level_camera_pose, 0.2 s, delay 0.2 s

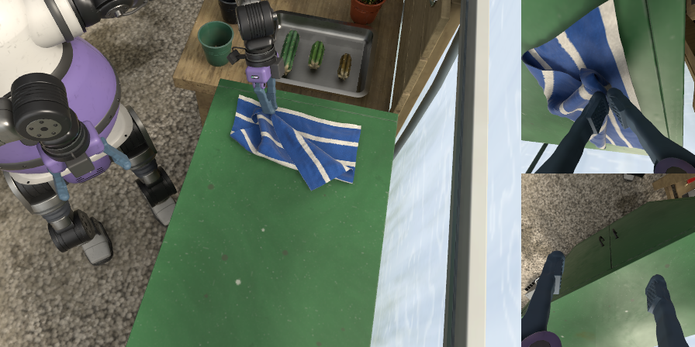R -286 696 336, 0 100 0, 85 0 52, 100. L 30 853 594, 17 91 -38, 37 30 88, 1. Camera 1886, 1 90 44, 100 -1 0
R428674334500600500585500552100 L507713399517591462537530588001

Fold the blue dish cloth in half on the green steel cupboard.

L507716400517591462537529588012
